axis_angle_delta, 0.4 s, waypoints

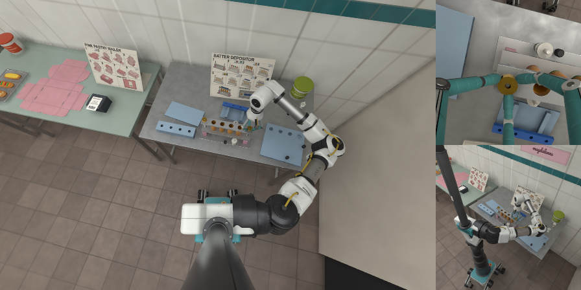R 500 -194 183, 1 0 -100, 50 87 0, 24, tips 0 -19 199, 16 10 199, -15 9 199. Base. Head 0 69. Camera 36 -8 1095, 36 0 -93, 0 -100 0

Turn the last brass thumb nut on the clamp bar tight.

position: 0.1 -0.1 -0.1; rotation: 0.00 0.03 1.00 22.4; gripper: 2.8; thumb: 0.0 -0.2 0.0; index: 0.1 0.1 0.0; middle: -0.1 0.1 0.0
base: 0.0 0.0 0.0
